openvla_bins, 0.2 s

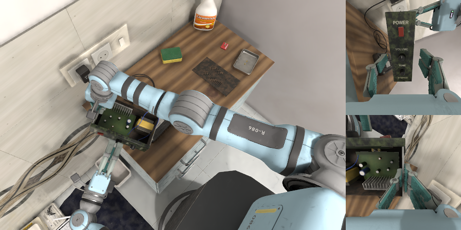R -249 -20 801, -33 34 88, -91 -38 -19, 3. L -200 111 788, 27 -86 43, 37 -32 -87, 78. Camera 952, 4 -39 -92

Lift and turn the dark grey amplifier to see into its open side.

128 128 128 128 128 128 0 131 116 135 128 129 127 166
